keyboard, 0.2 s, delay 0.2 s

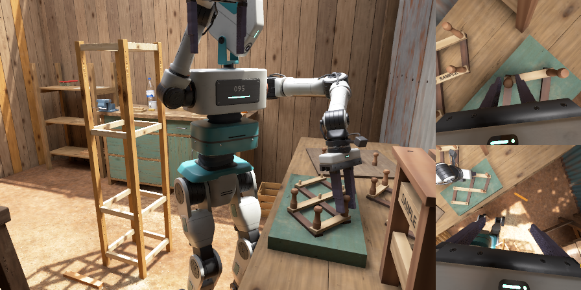R 1 -29 832, 0 100 0, -87 0 -50, 128. L 378 422 815, 13 97 -22, -86 0 -51, 40. Base. Camera 515, 0 27 96, 100 1 0

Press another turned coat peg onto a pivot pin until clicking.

L> d8 r28 w28 e3
